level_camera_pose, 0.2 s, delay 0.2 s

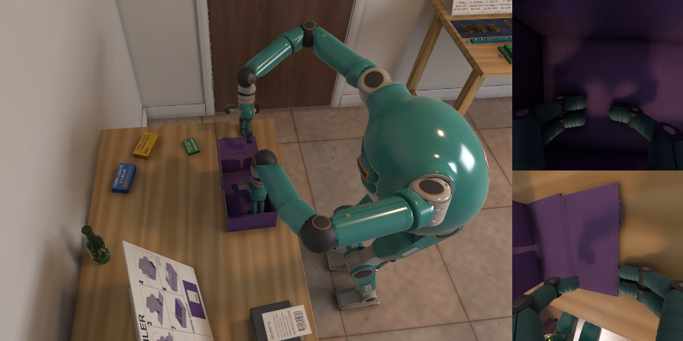R 0 1156 1051, 3 92 -39, -14 39 91, 49, tips 0 -32 130, 12 34 132, -12 34 132. L 20 1170 759, -13 99 -3, -16 1 99, 27, tips 0 23 129, 12 -22 130, -12 -22 129. Base. Camera 1172, 2 79 62, 100 -3 0
R500789513503592461486539591049t500500500i500500500m500500500 L505792440487599497484501599027t500500500i500500500m500500500 B500500500

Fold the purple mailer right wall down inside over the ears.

R500782512508574433488568573033i500493498m500493498 L505796440486599497484501599033t500503503m500496509
